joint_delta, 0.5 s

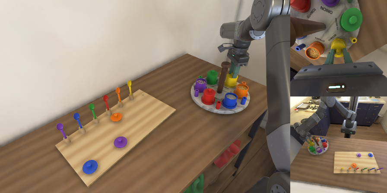R joints 36 61 49 0 69 79, 566 -452 86, 0 0 -100, 90 -43 0, 28. Torso joints 503. Base. Camera 99 313 631, 68 -36 -64, -52 -85 -7

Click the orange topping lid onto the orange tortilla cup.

R489484496500521518501 B500500500
